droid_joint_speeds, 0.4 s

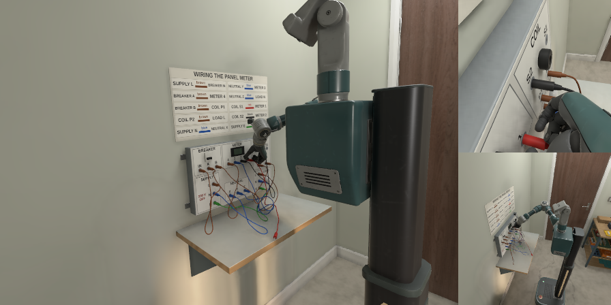R joints 116 53 -124 111 -119 74 -8, 605 -242 245, 63 29 -72, 2 -93 -36, 12, tips 18 28 106, 17 66 107, 6 43 74, -10 40 68, -21 39 59. Torso joints 721. Base. Camera -235 580 474, 76 -63 -15, -64 -76 -6

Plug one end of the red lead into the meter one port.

[0.08, 0.10, 0.01, 0.11, 0.04, 0.05, -0.09, 0.88, 0.000, 0.000, 0.000, 0.000, 0.000, 0.000, 0.000, 0.000, 0.000, 0.000, 0.000, 0.000, 0.000, 0.000, 0.000, 0.000, 0.000, 0.000, 0.000]
